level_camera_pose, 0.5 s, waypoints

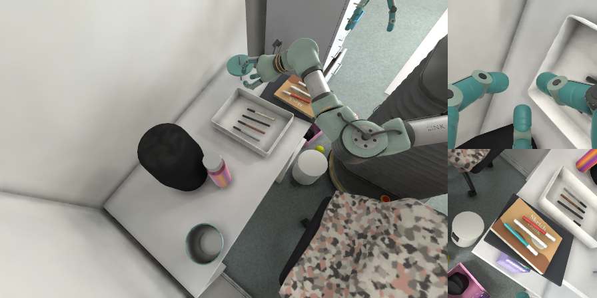R 422 558 698, -37 59 -72, -90 -4 43, 142, tips 0 -82 147, 71 41 147, -71 41 147. L 4 612 554, -65 67 35, 75 52 40, 30, tips 0 23 147, 20 -11 147, -20 -11 147. Camera 1541, -13 91 39, 99 14 0
R605639424463559428410496543142t500500500i500500500m500500500 L501653388435567535575552540030t500500500i500500500m500500500

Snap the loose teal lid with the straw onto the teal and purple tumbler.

R606639425462559428410496543142 L500662434441566546576565505030i500499500m500499500
